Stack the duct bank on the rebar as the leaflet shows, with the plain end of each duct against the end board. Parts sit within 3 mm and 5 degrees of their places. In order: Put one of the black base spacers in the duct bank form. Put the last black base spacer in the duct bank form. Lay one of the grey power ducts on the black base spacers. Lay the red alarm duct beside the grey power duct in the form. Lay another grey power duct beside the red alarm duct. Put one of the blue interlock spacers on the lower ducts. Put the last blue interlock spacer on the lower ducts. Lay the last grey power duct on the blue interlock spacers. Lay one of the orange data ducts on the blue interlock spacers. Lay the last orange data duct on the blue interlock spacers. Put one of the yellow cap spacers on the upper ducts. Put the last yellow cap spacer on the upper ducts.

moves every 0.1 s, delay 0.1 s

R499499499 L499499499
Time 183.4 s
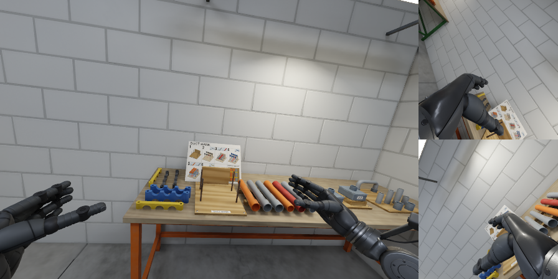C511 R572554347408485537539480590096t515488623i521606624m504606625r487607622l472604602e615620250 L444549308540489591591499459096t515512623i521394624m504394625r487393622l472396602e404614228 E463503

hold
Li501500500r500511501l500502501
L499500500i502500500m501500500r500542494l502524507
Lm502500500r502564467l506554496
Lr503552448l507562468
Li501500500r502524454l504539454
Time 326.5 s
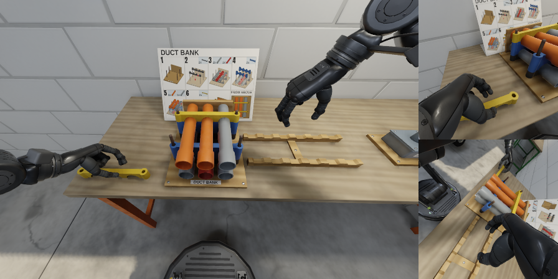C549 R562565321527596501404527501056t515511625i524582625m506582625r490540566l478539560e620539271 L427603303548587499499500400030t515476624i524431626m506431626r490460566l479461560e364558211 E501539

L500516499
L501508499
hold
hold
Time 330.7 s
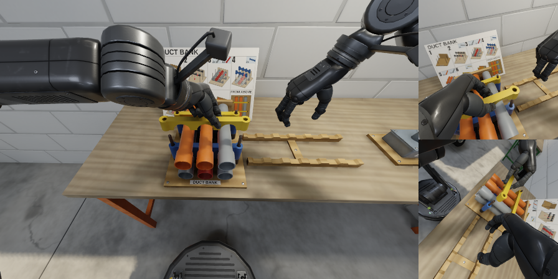C549 R562565321527596501404527501056t515511625i524582625m506582625r490540566l478539560e620539270 L505564316548588499499500400013t515466626i520438627m505439626r490460566l479461560e402525285 E501539

hold
hold
hold
hold
hold
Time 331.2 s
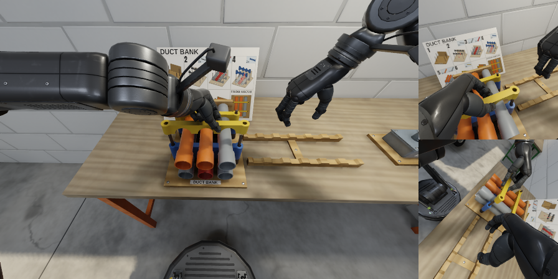C549 R562565321527596501404527501056t515511625i524582625m506582625r490540566l478539560e620539270 L505566316548588499499500400013t515466626i520438627m505439626r490460566l479461560e402527285 E501539

hold
hold
L499499499
L498499499
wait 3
L498502499500501499500
L498505499499502498500
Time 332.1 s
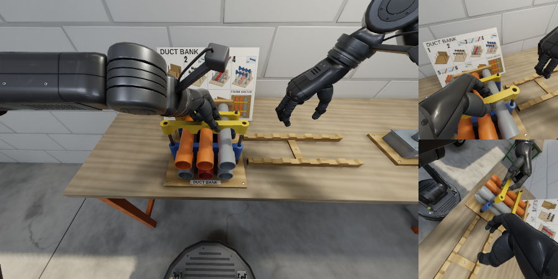C549 R562565321527596501404527501056t515511625i524582625m506582625r490540566l478539560e620539270 L505566316548588499499500400013t515466626i520438627m505439626r490460566l479461560e402527285 E501539

L497507499499503497500
L498508499499504497500
L498510499
L499511498
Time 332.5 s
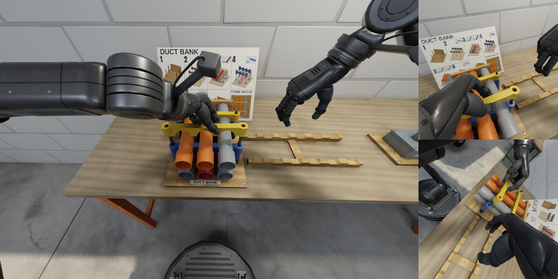C549 R562565321527596501404527501056t515511625i524582625m506582625r490540566l478539560e620539270 L505569316551586496495499400013t515466626i520438627m505439626r490460566l479461560e400531285 E501539

L499518498
L499523499
L499522499
L499516499e500506502
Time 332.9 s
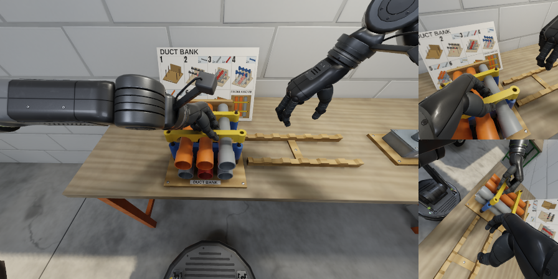C549 R562565321527596501404527501056t515511625i524582625m506582625r490540566l478539560e620539270 L505576316551586496494499400013t515466626i520438627m505439626r490460566l479461560e399535286 E501539

L499510499
L499506499
L499503499
hold
